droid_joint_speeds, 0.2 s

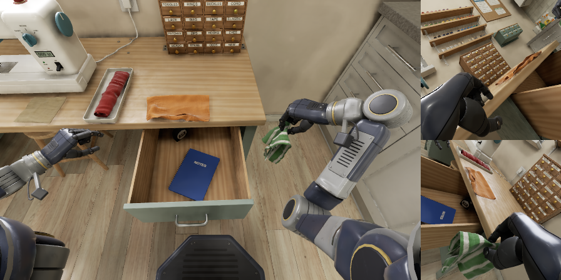R joints 15 30 15 106 46 -114 -51, 464 -231 289, 13 16 -98, 63 75 21, 0, tips 15 39 123, 17 54 124, 7 45 62, -10 43 56, -22 42 51. L joints 93 78 -126 75 17 58 49, 458 380 227, 56 -48 -67, -51 43 -74, 22, tips 15 -21 124, 15 -73 125, 7 -44 74, -10 -40 66, -21 -39 59. Torso joints 427. Base. Head 0 55. Camera 110 1 744, 57 0 -82, 0 -100 0

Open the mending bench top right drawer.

[0.00, 0.01, -0.01, -0.03, -0.01, 0.02, -0.01, 1.00, 0.000, 0.000, 0.000, 0.000, 0.000, 0.000, 0.000, 0.000, 0.000, 0.000, 0.000, 0.000, 0.000, 0.000, 0.000, -0.03, -0.01, 0.00, -0.02, 0.00, -0.01, 0.01, 0.77, 0.000, 0.000, 0.000, 0.000, 0.000, 0.000, 0.000, 0.000, 0.000, 0.000, 0.000, 0.000, 0.000, 0.000, 0.000, 0.000, 0.004, 0.000, 0.00, 0.00, 0.00]
